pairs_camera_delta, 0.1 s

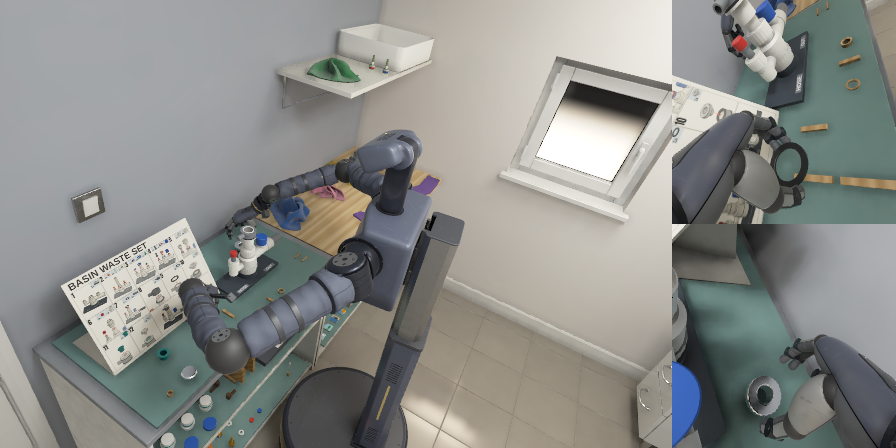R -379 47 1673, -14 81 57, -98 -4 -19, 73, tips 15 3 124, 24 91 125, 6 91 125, -10 40 66, -22 39 60. L -403 284 1329, -15 81 57, -2 57 -82, 52, tips 15 -13 124, 24 -80 125, 6 -80 125, -10 -41 60, -21 -40 54. Base. Camera 1131, 14 -81 -57

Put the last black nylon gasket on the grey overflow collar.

R: position x=+0 y=+0 z=+0 grip=+1 thumb thumb_x=+0 thumb_y=+0 thumb_z=+0 index index_x=+0 index_y=+0 index_z=+1 middle middle_x=+0 middle_y=+0 middle_z=+0 ring ring_x=+0 ring_y=+0 ring_z=+0 little little_x=+0 little_y=+0 little_z=+0 | L: position x=+5 y=-56 z=-1 rotation rx=+0.6 ry=-3.2 rz=-2.3 grip=-15 thumb thumb_x=+0 thumb_y=-6 thumb_z=+0 index index_x=+0 index_y=+3 index_z=+0 middle middle_x=+0 middle_y=+3 middle_z=+0 ring ring_x=-1 ring_y=-1 ring_z=-1 little little_x=+0 little_y=+0 little_z=+0 | base forward=+0 left=+0 turn_left=+0.0
